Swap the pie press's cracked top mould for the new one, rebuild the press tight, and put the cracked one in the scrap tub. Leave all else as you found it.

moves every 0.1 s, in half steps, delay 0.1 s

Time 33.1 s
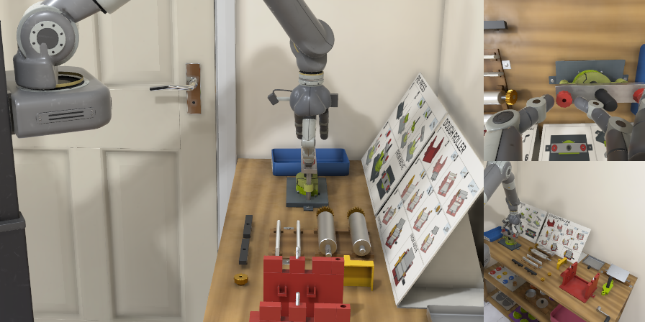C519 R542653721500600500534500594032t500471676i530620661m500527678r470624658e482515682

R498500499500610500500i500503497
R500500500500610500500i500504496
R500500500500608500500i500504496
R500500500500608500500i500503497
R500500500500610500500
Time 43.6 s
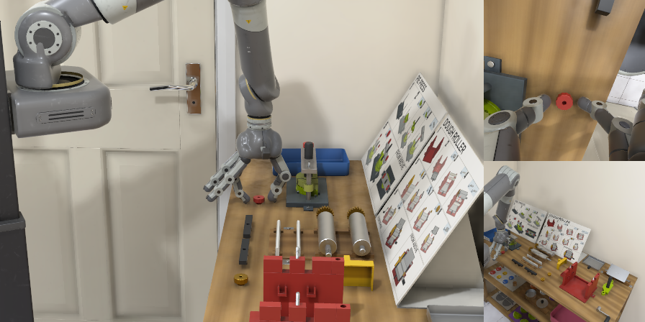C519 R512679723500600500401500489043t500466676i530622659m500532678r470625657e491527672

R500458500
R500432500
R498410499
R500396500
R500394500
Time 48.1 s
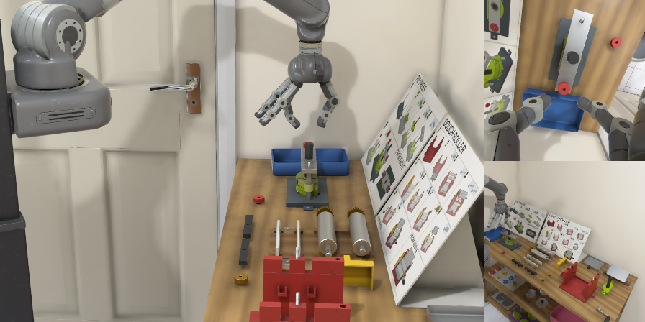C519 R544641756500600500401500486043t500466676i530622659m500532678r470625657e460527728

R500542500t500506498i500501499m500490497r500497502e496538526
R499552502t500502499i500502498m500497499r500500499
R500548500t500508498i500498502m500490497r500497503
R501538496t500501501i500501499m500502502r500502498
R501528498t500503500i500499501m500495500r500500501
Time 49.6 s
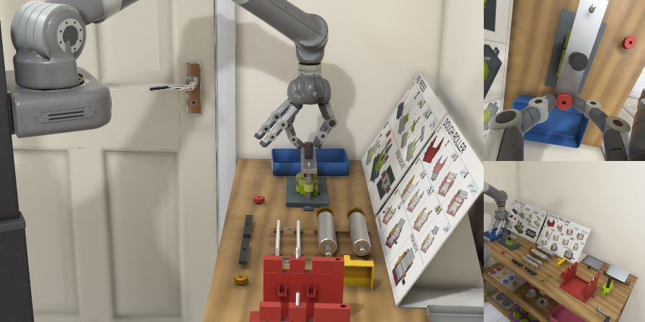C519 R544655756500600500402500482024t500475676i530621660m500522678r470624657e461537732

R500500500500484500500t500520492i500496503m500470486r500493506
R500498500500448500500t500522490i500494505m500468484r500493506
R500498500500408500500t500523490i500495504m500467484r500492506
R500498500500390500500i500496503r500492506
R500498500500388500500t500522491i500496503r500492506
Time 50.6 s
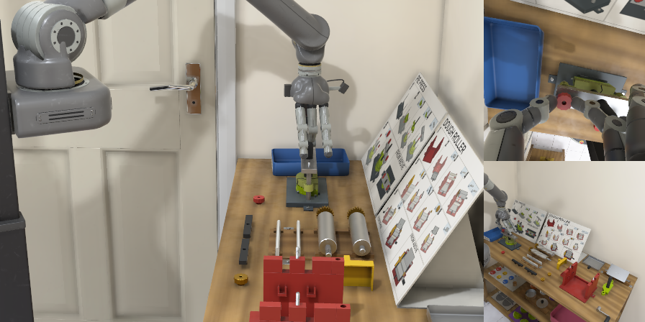C519 R544655755501600500532499405020t500477675i530609670m500520677r470603673e471530719

R500498500499388502500
R498498499502388501500
R498498499502388501500r500498501
R498498499500390500500
R498498499499392502500
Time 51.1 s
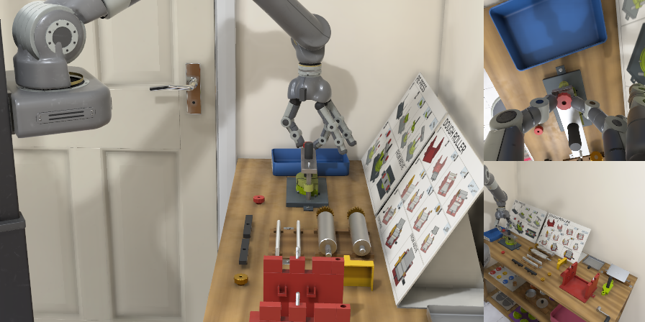C519 R544655756501600500599499484020t500477675i530608670m500520677r470599675e476529711

R498498499499394502500
R498498499499394502500
R498498499500394500500
R498498499500394500500
R498498499499394502500
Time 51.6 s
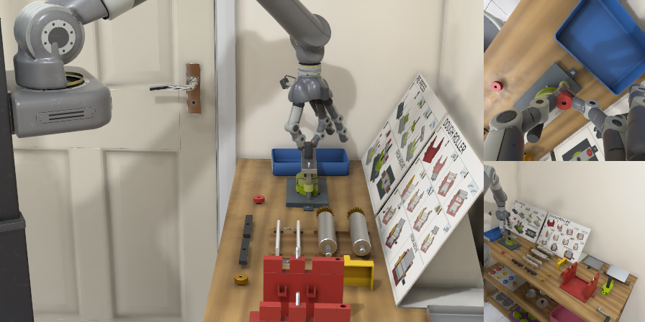C519 R544655756501600500564499577020t500477675i530608670m500520678r470599675e481529704

R498498499499394502500
R498498499499396502500
R498498499500396500500e518508470
R498498499500398500500
R499498497499398502500
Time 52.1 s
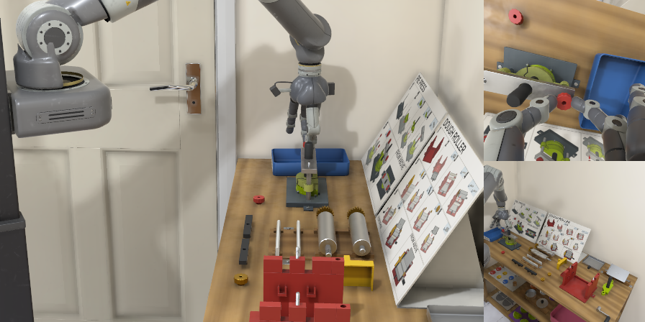C519 R544655756501600500469500595020t500477675i530608670m500520677r470599675e486531697

R500498500499398502500
R498498499500400500500e514512477
R498498499500398500500
R498498499500398500500e515514475
R498500499500398500500e525528458
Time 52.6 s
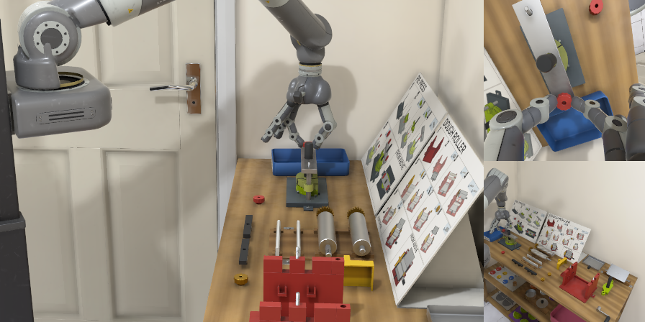C519 R544655756500600500403500526020t500477675i530608670m500520677r470599675e490535690

R498500499500398500500e532546441
R498498499500400500500e533558439
R500498500500426500500e521546456
R500498500500468500500
hold
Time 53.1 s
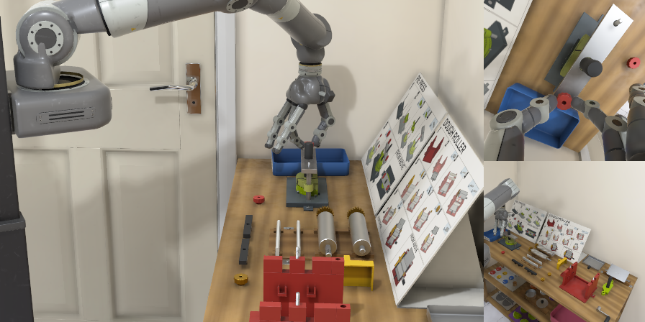C519 R544655756500600500411500454020t500477675i530608670m500520677r470598675e496546679

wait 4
R500496500
hold
hold
R498496499501502498500t500516494m500476490r500499500
R500496500501504498500t500505499m500493498
R500496500500508500500t500499500m500501500r500501500
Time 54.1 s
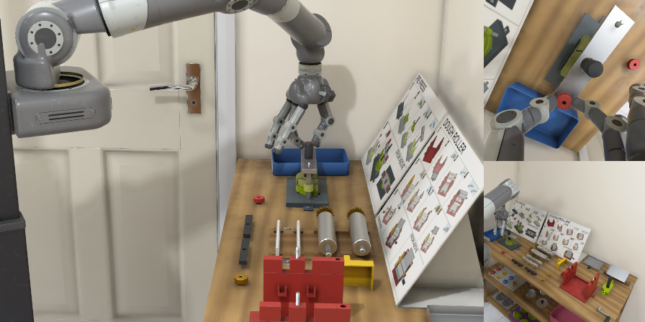C519 R544655756500600500410500456021t500476675i530608670m500520678r470598675e496546679

R500496500500518500500t500498500m500502500r500501500
R498496499500552500500t500497499m500503499e487470519
R496496499500586500500t500497499e473444544
R498494499500602500500e463438561
R500494500500606500500t500498500m500501500e457444570
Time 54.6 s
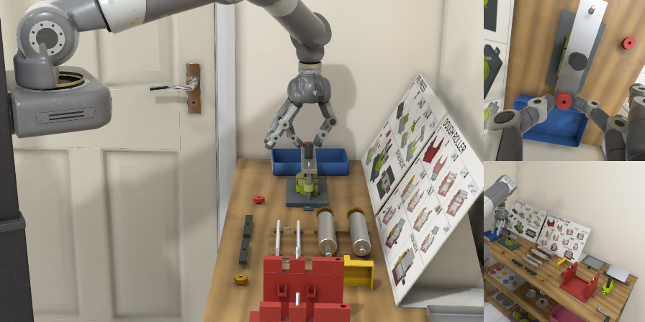C519 R544654756500600500400500503029t500472675i530608670m500524677r470599675e491536688

R503492499501606498500e464458557
R502494501501606498500t500500501i500505497m500502500r500507496e478478535
R501498498500604500500i500509493m500502501r500514491
R501500498500602500500i500512491r500515490
R499500502500602500500t500499500r500515490
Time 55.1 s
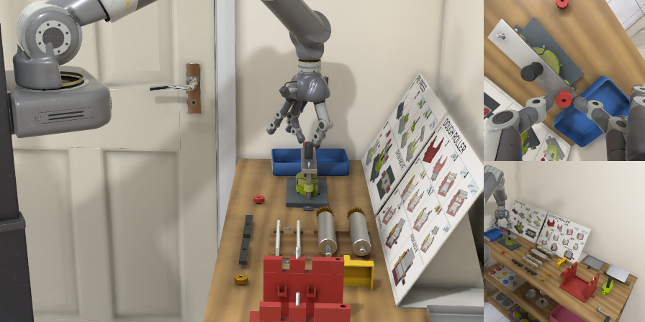C519 R544653755501600500451500587032t500471676i530612667m500526678r470607670e484530698

R497500501500602500500i500507494r500513490
R500500500500604500500i500505496r500510492
R498500499502606501500i500505496
R498500499502606501500i500508493r500505496
R501500498500606500500i500505496r500505496
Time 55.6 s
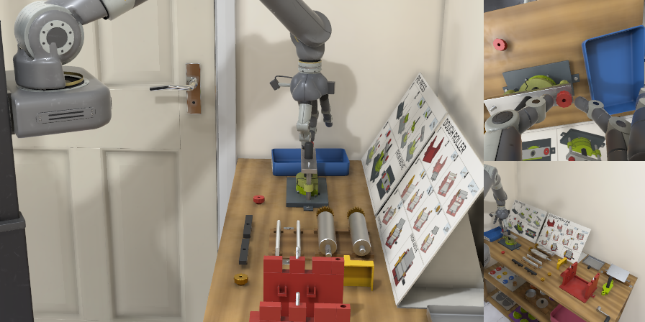C519 R544653756500600500549500587033t500470676i530621661m500527678r470621660e480528704

R500500500500606500500i500503497r500503497
R500500500500608500500
R500498500500608500500r500501499
R500498500500606500500r500503497
R500500500500606500500
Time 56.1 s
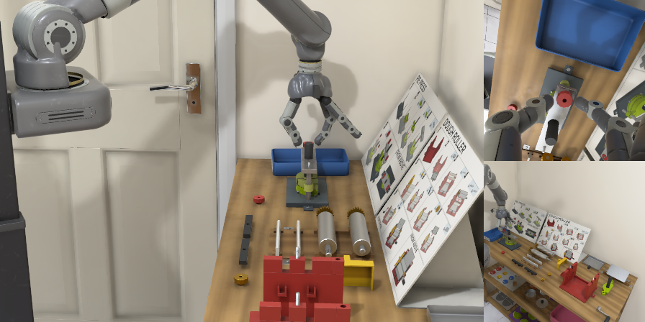C519 R544653756500600500600500502033t500470676i530624657m500527678r470622659e475528712

R500500500500608500500
R500500500501612498500
R498500499501614498500
R498500499500614500500
R500500500500612500500
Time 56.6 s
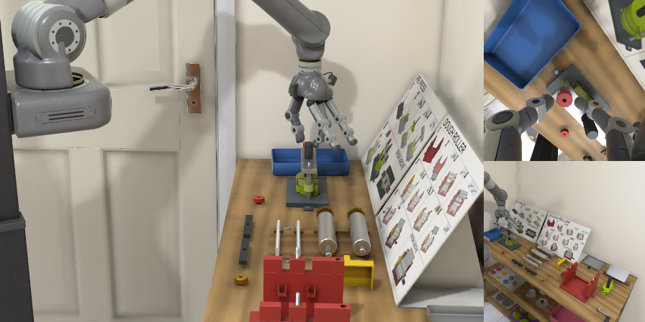C519 R544653756500600500549500413033t500470676i530625657m500527678r470622659e469529721

R500502500500612500500
R500500500500612500500
R500500500500612500500
R500502500500610500500
R500506500500608500500
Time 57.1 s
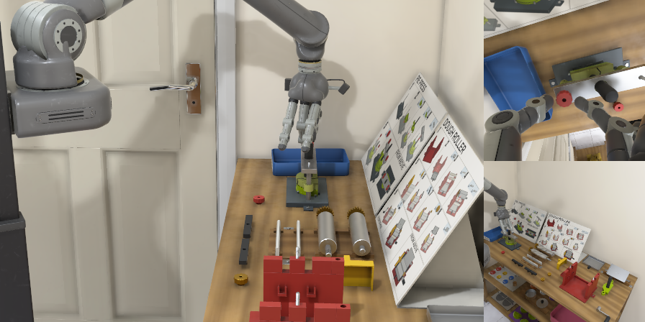C519 R544653756500600501444500417033t500470676i530625657m500527678r470622659e463534729

R500506500498608499500
R500506500498608499500
R500504500500582500500
R501502498500538500500
R501500498
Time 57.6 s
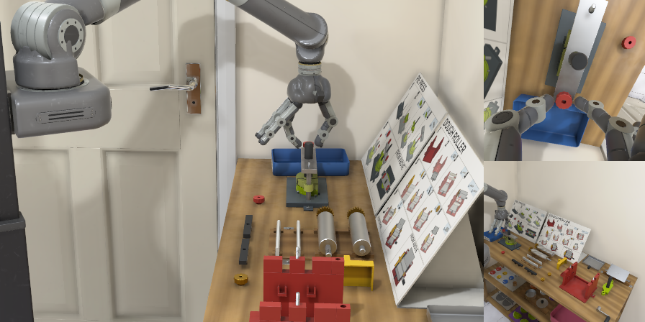C519 R544654756500600500400500492033t500470676i530625657m500527678r470622659e459540735

hold
R500500500
hold
hold
R501502498
hold
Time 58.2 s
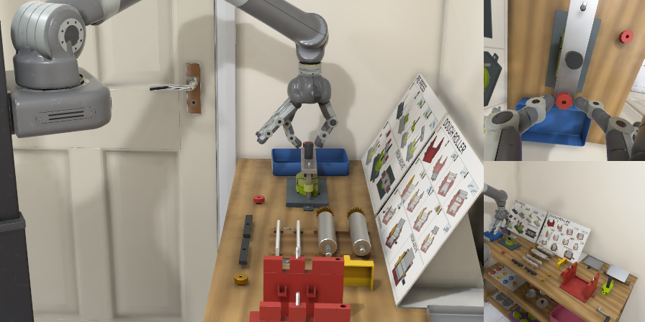C519 R544655756500600500400500492033t500470676i530625657m500527678r470622659e459540735

hold
hold
R500500500500498500500t500505500m500495500r500502498
R500500500500496500500
R500500500500496500500t500505500m500495500
R500498500500496500500t500505500m500496500r500503497
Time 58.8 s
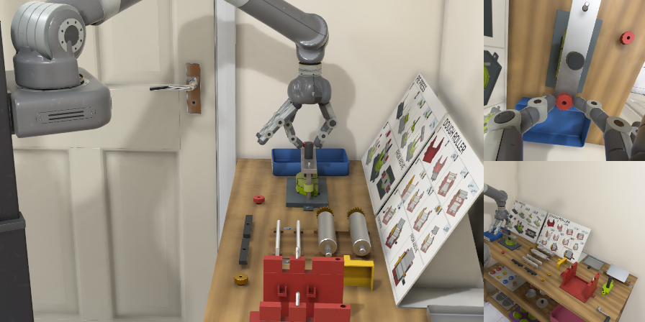C519 R544655755500600500400500490026t500474676i530625657m500523678r470621660e459540735

R500498500500494500500t500503499i500499501m500494498r500503497
R500500500500484500500t500508497i500494505m500485494r500499500
R500500500500448500500t500513494i500493506m500477490r500496503
R500498500500410500500t500514494i500492506m500477490r500494505
R500498500500392500500t500515495i500492506m500477491r500495504
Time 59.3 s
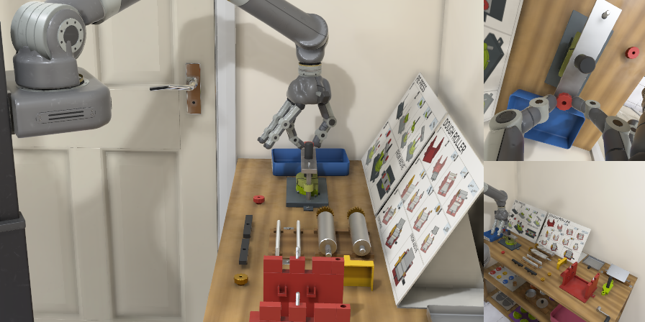C519 R544655755500600500412500452022t500476675i530618662m500521677r470614666e461537733

R500498500500388500500t500514495i500492506r500496503
R500498500500386500500i500492505r500496502
R500498500500386500500i500492505r500497502
R500498500502388501500i500492505r500498501
R498498499500388500500i500492505r500495503
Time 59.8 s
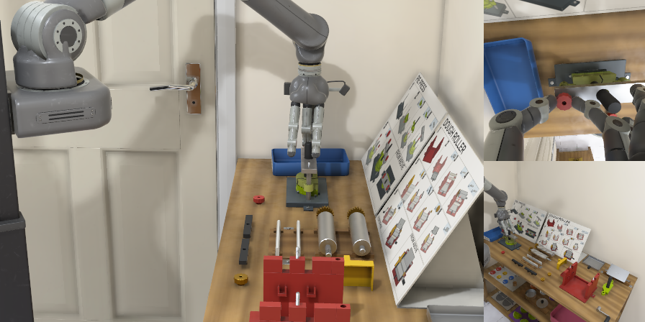C519 R544655755501600500503500400021t500476675i530606670m500521677r470609669e467532724

R498498499500386500500i500492505r500495503
R498498499499386502500i500493504r500495503
R500498500499388502500
R498498499500388500500
R498498499500386500500
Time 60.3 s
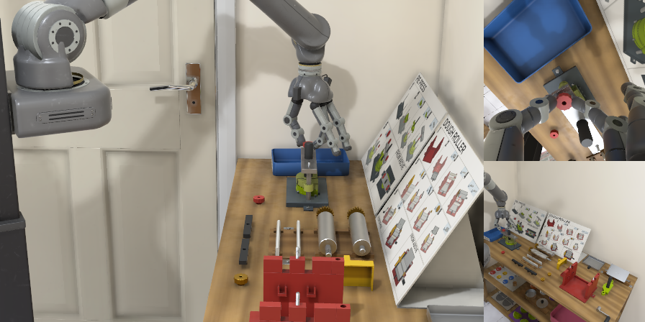C519 R544655756501600500590499457021t500476675i530598676m500521678r470603673e473529716

R498498499499388502500
R498498499499390502500
R498498499499390502500
R498498499499392502500
R498498499500394500500
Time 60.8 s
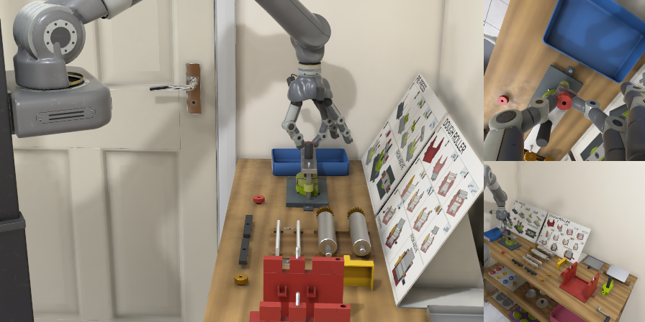C519 R544655756501600500581500559021t500476675i530597676m500521678r470603673e479529708

R499498497500392500500
R499498497499392502500
R500498500499394502500
R500498500500396500500
R498498499500398500500
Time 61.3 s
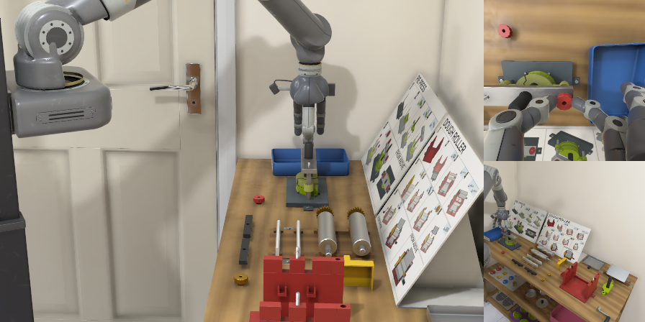C519 R544655756500600500490500600021t500476675i530597676m500521678r470603673e483530701

R500498500500398500500
R500498500500396500500
R500498500498396499500
R500498500498398499500e517514474
R498500499500394500500e531528451
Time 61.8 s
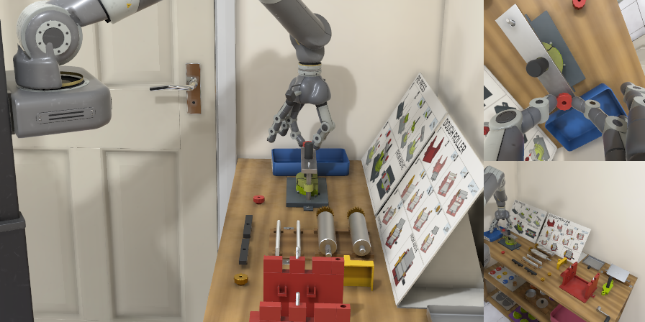C519 R544655756500600500411501545021t500476675i530597676m500521678r470603673e487533694

R498500499500392500500e539542435
R498500499500394500500e537552434
R500500500500398500500e533560439
R500498500500430500500e522546461
R500498500500472500500
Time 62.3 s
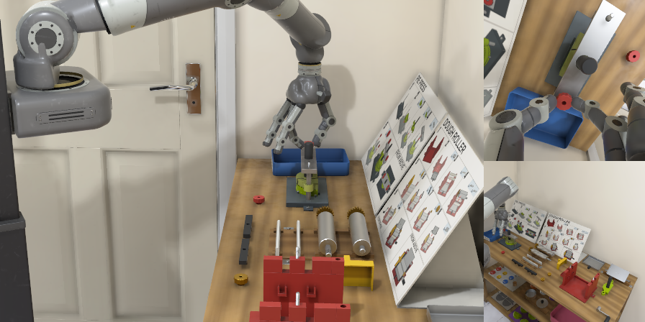C519 R544654755500600500410500456021t500476675i530597676m500521678r470603673e496546679

hold
hold
hold
hold
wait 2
R499498502500502500500t500510497m500485495r500499500
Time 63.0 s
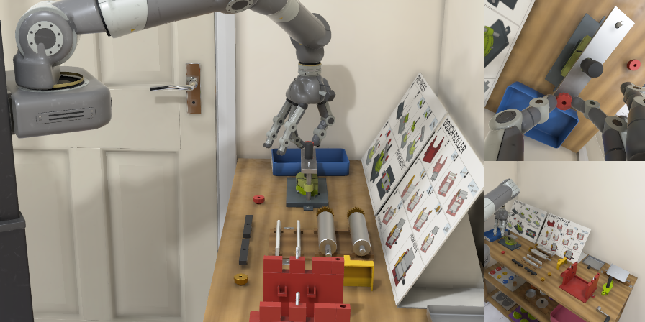C519 R544655755500600500411500454021t500476675i530597676m500521678r470603673e496546678

R499496502500504500500t500502499m500496499r500499500
R500496500502508501500t500499500m500501500r500501500
R498498499502518501500t500497500m500502500
R497496501500552500500t500496500m500503500e488470523
R497496501500588500500e474444552
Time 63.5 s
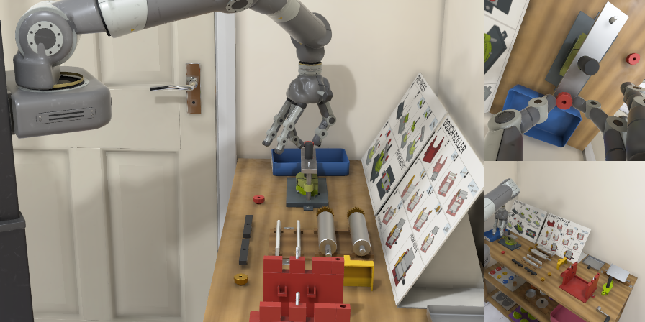C519 R544654756500600500403500474027t500473676i530597676m500523678r470604673e495543680

R500494500500604500500r500501499e464438564
R501494498500606500500t500500499i500508496m500502500r500505496e458444568
R503492497500606500500t500501500e464460557
R503494499500604500500t500500501i500515491r500511493e477478537
R500498500500604500500t500499501i500517488r500514490
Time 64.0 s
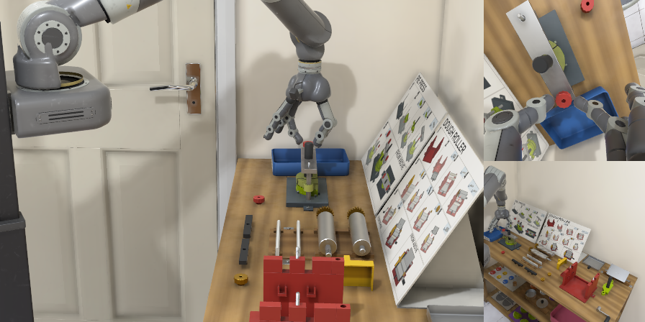C519 R544653756500600500427500569031t500472675i530606671m500526678r470609669e486531696

R498500499500604500500i500516488r500513490
R498500499500602500500i500512491m500501500r500509492
R500498500500602500500i500507494r500506495
R500500500500602500500
R500500500500604500500i500502498
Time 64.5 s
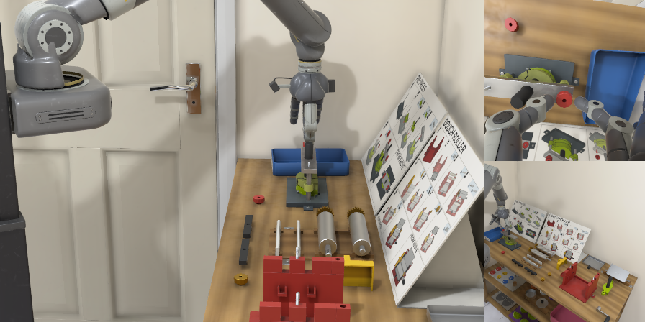C519 R544653756501600500519500598033t500471676i530623658m500527678r470624657e482528702

R498500499500606500500
R498500499500608500500
R500500500500608500500
R500498500500608500500
R500500500500608500500
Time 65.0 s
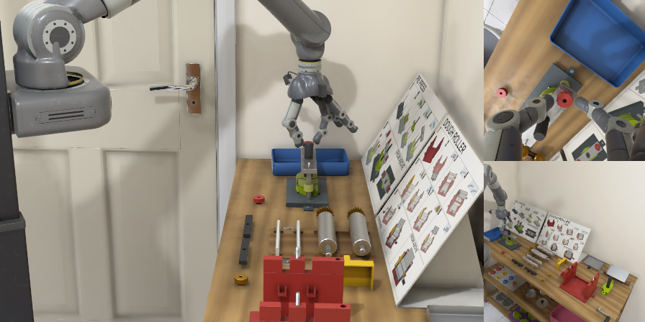C519 R544653756500600500595500532033t500471676i530624657m500527678r470624657e477527710

R500500500500606500500r500500499
R500500500500606500500
R500500500501608498500r500501499
R498500499501612498500r500503497
R498500499500614500500r500503497
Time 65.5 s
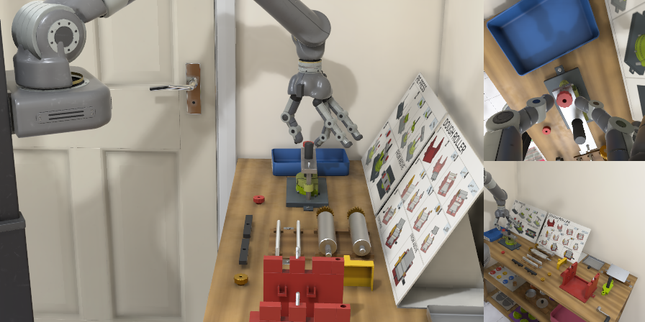C519 R544653756500600500574500433033t500471676i530624657m500527678r470621660e471528718

R500500500500612500500r500505496
R500500500500612500500r500503497
R500500500500612500500
R500500500500612500500r500504496e481512525
R500502500501614498500
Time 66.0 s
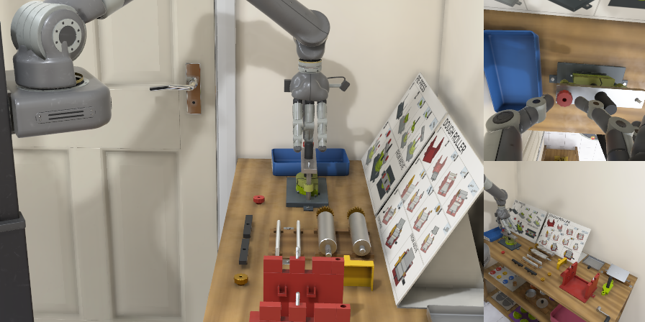C519 R544653756500600500474500403033t500471676i530624657m500527678r470620661e466532726

R500504500500614500500r500505496
R500504500500612500500r500505496
R500506500498610499500
R500506500498608499500r500501499
R500504500500578500500
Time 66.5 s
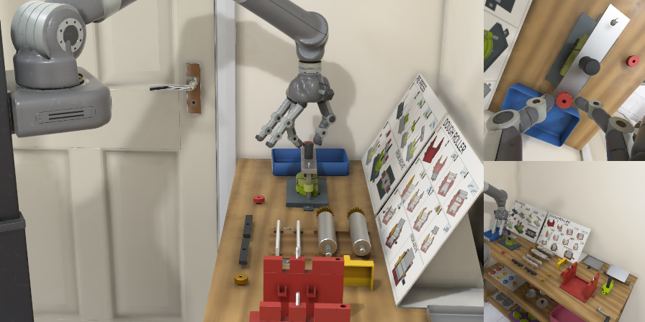C519 R544654756500600500402500478033t500471676i530624657m500527678r470624658e460538734

R501502498500534500500
R501500498
hold
hold
hold
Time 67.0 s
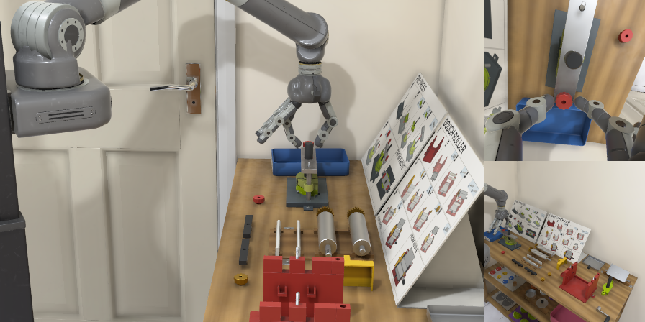C519 R544654756500600500400500493033t500471676i530624657m500527678r470623658e459539735

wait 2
R501502498
hold
R500500500
hold
Rt500505500m500494500
R500500500500498500500
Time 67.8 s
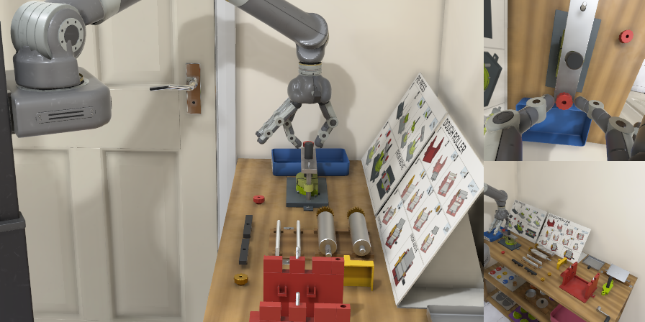C519 R544654756500600500400500493031t500472676i530624657m500526678r470623658e459539735

R500500500500496500500t500505500m500494500
R500500500500496500500t500501499m500498499r500501499
R500500500500496500500t500506498i500496503m500489496r500499501
R500500500500494500500t500512495i500493506m500481492r500495504
R500498500500482500500t500515494i500492506m500477490r500492507
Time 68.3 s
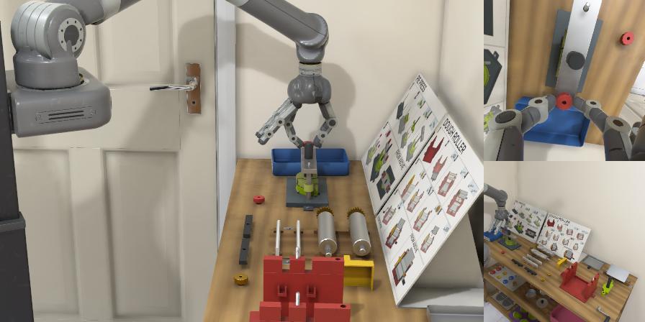C519 R544655756500600500401500488023t500475676i530621660m500522678r470621660e459539735

R500498500500444500500i500492506m500478491r500491507
R501498498500406500500t500515495i500492506m500477491r500492506
R501498498500390500500i500492505r500492506
R500498500500388500500i500492505r500492505
R500498500502388501500i500492505m500478491
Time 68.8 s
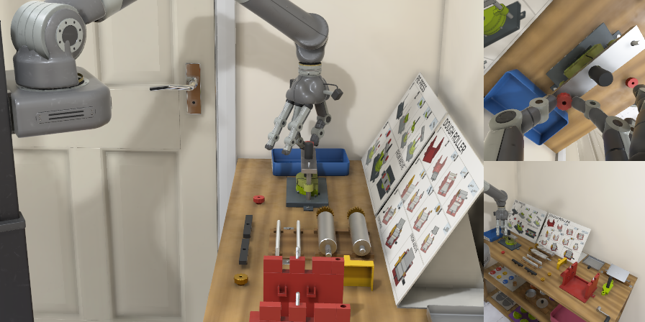C519 R544655756500600500443500418022t500476675i530609668m500521677r470609669e464534729

R500498500502386501500i500492505r500498501
R500498500500386500500i500492504r500496502
R500498500500388500500i500492504r500495503
R500498500500388500500i500493504
R498498499500386500500r500496502
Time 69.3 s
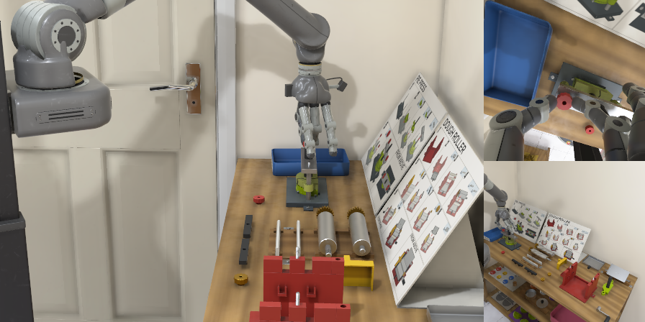C519 R544655756500600500547500412021t500476675i530598675m500521677r470602674e470530721

R498498499500386500500
R500498500502388501500
R500498500501390503500r500498501
R498498499499392502500
R498498499500392500500
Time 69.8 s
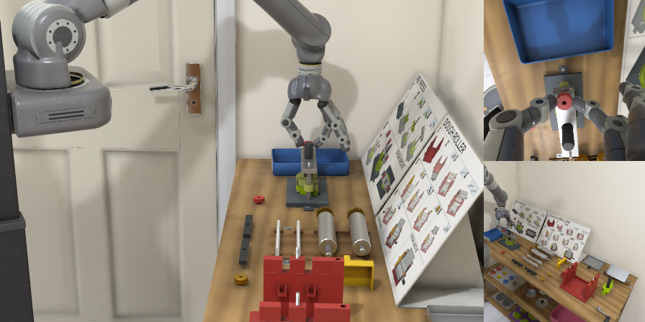C519 R544654756500600500600500500021t500476675i530595676m500521677r470599675e476529712

R498498499500392500500
R498498499500392500500
R498498499500392500500
R498498499500392500500
R498498499499392502500
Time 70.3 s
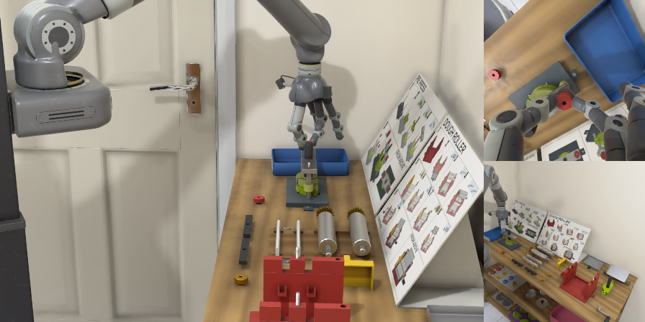C519 R544654756501600500549499587021t500476675i530595676m500521678r470598675e481528705

R498498499499394502500
R500498500500396500500
R498498499500398500500
R498498499500396500500
R500498500500396500500
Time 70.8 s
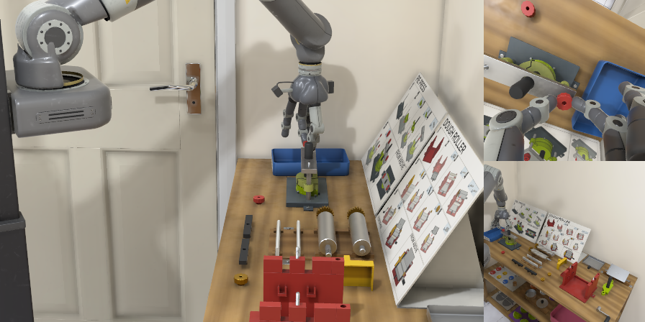C519 R544654756500600500452500588021t500476675i530595677m500521677r470598675e485531698

R500498500500398500500
R498498499500398500500e517514470
R498500499500394500500e529528451
R498500499500392500500e538544437
R498500499500396500500e537552434
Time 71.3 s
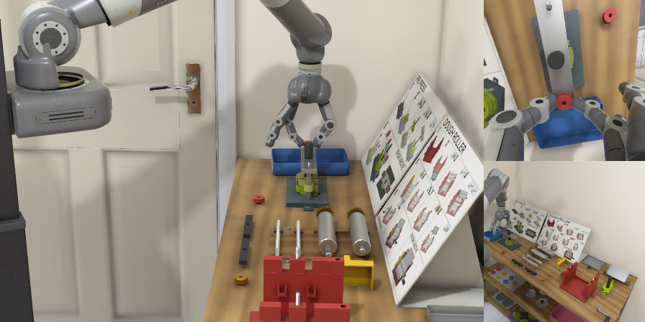C519 R544654756500600500400500505021t500476675i530595677m500521677r470598675e492537687

R498500499500400500500e532558441
R500498500500428500500e522546461
R500498500500470500500
hold
hold
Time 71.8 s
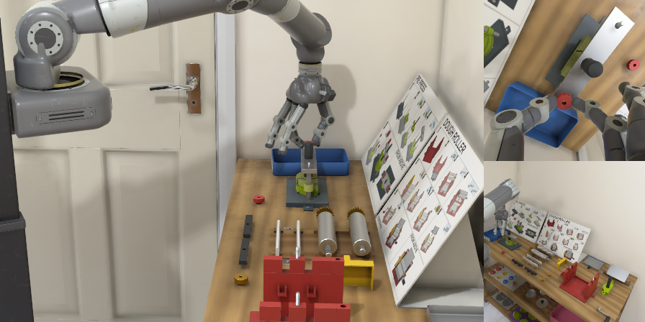C519 R544654756500600500411500454021t500476675i530595677m500521677r470598675e496546678

hold
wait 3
R497498501500502500500t500510496m500484494r500499500
R497498501500504500500t500503499m500495499r500499500
R498496499500508500500t500499500m500501500r500501500
R500496500500518500500t500498500m500502500r500501500
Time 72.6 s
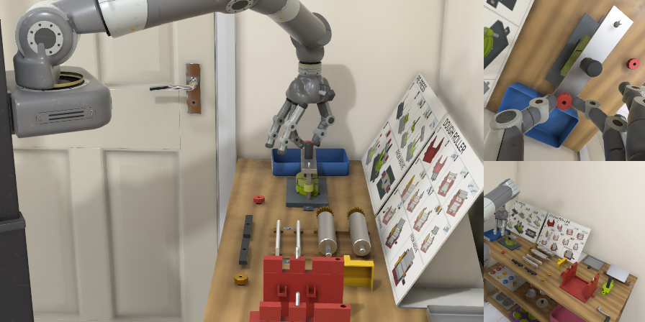C519 R544654756500600500410500457023t500475676i530595677m500522678r470597676e496546678

R499496502500548500500t500497500m500503500e492482512
R497496501500578500500e481458532
R498496499500596500500e470442551
R501494498500604500500i500502499m500502500r500501499e459438566
R503492499500606500500i500504498r500503498e459450564
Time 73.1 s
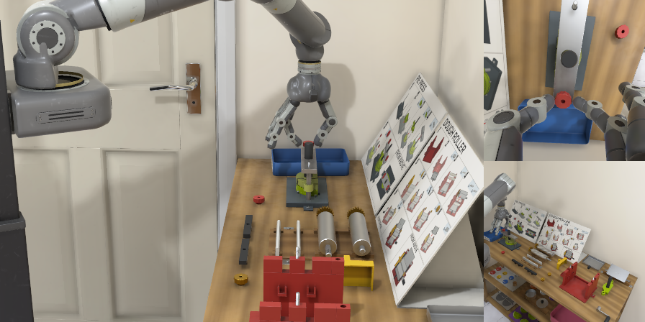C519 R544653756500600500402500520030t500472676i530595676m500525678r470598675e490535689

R502492501500606500500i500507497r500506497e471470543
R501498498500604500500i500516491r500515491
R501500498500602500500i500516490m500501500r500516490
R498500499500602500500t500499500i500518487r500517488
R497500501500602500500i500514490r500511491
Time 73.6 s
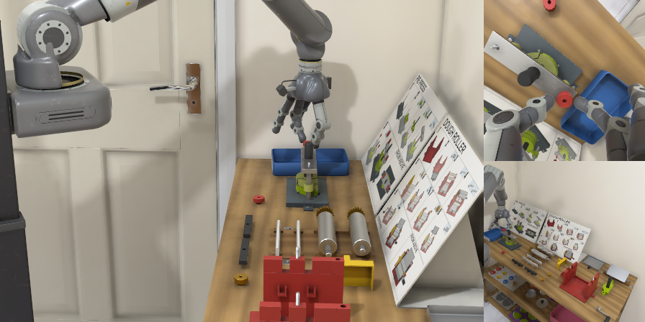C519 R544652756500600500465500594031t500472676i530611667m500526678r470614666e484529698

R500500500500602500500i500510492r500508493
R500500500500604500500
R500500500500606500500i500503498
R498500499500606500500
R500498500500608500500r500501499
